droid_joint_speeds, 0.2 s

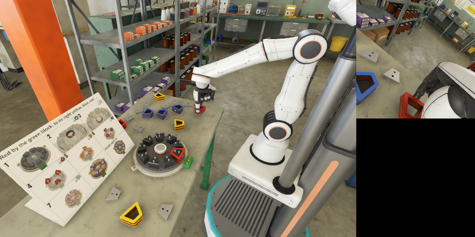R joints -17 -7 126 -63 77 85, 486 -5 52, 1 0 -100, 35 -94 0, 27, tips 21 32 176, 21 99 178, 9 61 94, -14 58 84, -30 58 76. Torso joints 352. Base. Camera -13 841 660, 50 -64 -58, -79 -62 0

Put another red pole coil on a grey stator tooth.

[-0.46, -0.09, -0.29, -0.02, 0.50, -0.33, 0.91, 0.000, 0.000, 0.000, 0.000, 0.000, 0.000, 0.000, 0.003, -0.006, -0.002, 0.001, -0.006, 0.000, 0.002, -0.005, -0.001, 0.000, 0.000, 0.00]
